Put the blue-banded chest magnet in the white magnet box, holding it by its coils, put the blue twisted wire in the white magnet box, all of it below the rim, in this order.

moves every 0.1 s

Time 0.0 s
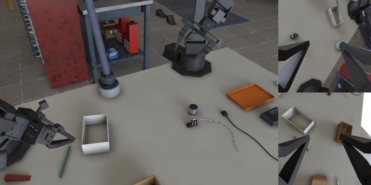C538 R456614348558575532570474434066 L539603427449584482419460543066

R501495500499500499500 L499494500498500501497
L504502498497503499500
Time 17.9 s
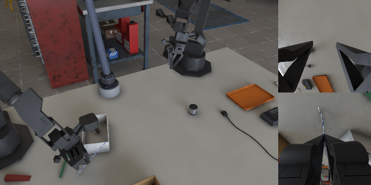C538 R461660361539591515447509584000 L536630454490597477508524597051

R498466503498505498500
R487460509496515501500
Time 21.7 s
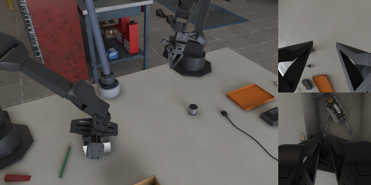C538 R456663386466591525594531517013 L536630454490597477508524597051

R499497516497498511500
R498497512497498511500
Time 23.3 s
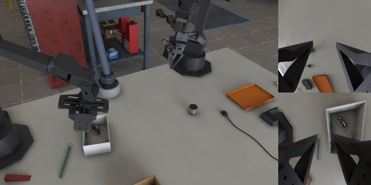C538 R450642389477596516597521514038 L536630454490597477508524597051

R440455495493502466517
R436460495494502469500
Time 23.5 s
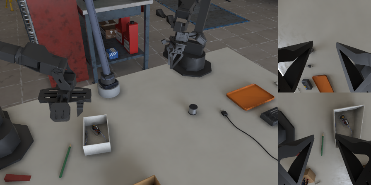C538 R441635388495599513599504512051 L536630454490597477508524597051

R437464495495502472509
R446471495496501477500
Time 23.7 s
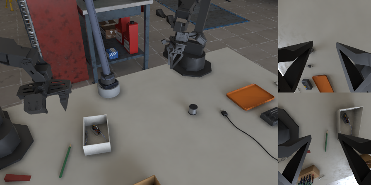C538 R431629387510599510599489511060 L536630454490597477508524597051

R457478496496501482500
R472487497
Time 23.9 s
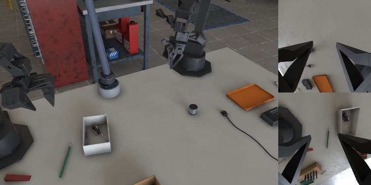C538 R424626386520598508597479511060 L536630454490597477508524597051

hold
hold
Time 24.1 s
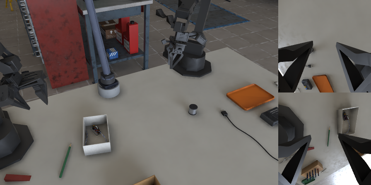C538 R420624386524597507596475511060 L536630454490597477508524597051

hold
R499498500500500499500
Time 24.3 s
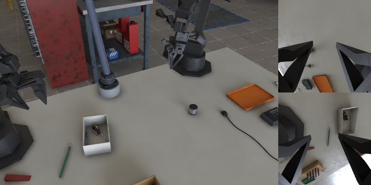C538 R420624386525597507596475511060 L536630454490597477508524597051

hold
R499498500
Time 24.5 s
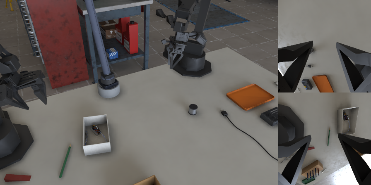C538 R420624386525597507596475511060 L536630454490597477508524597051

hold
hold
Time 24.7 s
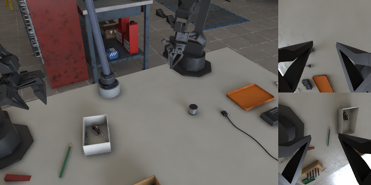C538 R420624386525597507596475511060 L536630454490597477508524597051

hold
hold
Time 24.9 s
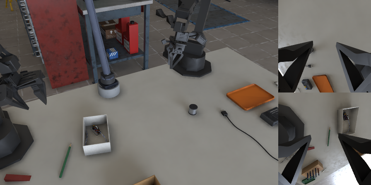C538 R420624386525597507596475511060 L536630454490597477508524597051

done
